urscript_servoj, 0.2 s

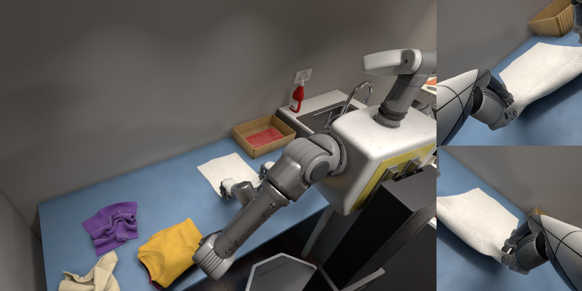R joints 50 19 -111 108 -5 -88 117, 423 55 72, 14 2 -99, 98 15 14, 2, tips 18 44 133, 25 62 136, 6 63 135, -11 56 132. L joints -10 50 -51 122 -25 -58 79, 392 272 73, 14 1 -99, -99 -6 -14, 3, tips 18 -45 132, 24 -63 135, 6 -64 135, -11 -59 132. Torso joints 907. Base. Camera -290 688 1081, 68 -33 -66, -40 -92 5
servoj([0.8806, 0.3294, -1.9376, 1.8859, -0.0793, -1.5438, 2.0433]) # right
rq_move(251) # right
set_thumb([0.018, 0.044, 0.133]) # right
set_index([0.025, 0.062, 0.136]) # right
set_middle([0.006, 0.063, 0.135]) # right
set_ring([-0.011, 0.056, 0.132]) # right
servoj([-0.1755, 0.8728, -0.8963, 2.1215, -0.4385, -1.0091, 1.3766]) # left
rq_move(249) # left
set_thumb([0.018, -0.045, 0.132]) # left
set_index([0.024, -0.063, 0.135]) # left
set_middle([0.006, -0.064, 0.135]) # left
set_ring([-0.011, -0.059, 0.132]) # left
set_torso([0.907])
set_base([0.000, 0.000, 0.0000])

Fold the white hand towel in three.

servoj([0.8438, 0.3137, -1.9727, 1.8605, -0.1160, -1.5475, 2.0687]) # right
rq_move(255) # right
set_thumb([0.020, 0.067, 0.122]) # right
set_index([0.022, 0.046, 0.130]) # right
set_middle([0.006, 0.055, 0.132]) # right
servoj([-0.2222, 0.8532, -0.9019, 2.0841, -0.5063, -0.9690, 1.4076]) # left
rq_move(255) # left
set_thumb([0.020, -0.065, 0.123]) # left
set_index([0.022, -0.049, 0.130]) # left
set_middle([0.006, -0.057, 0.132]) # left
set_ring([-0.011, -0.058, 0.132]) # left
set_base([0.000, 0.000, 0.0001])
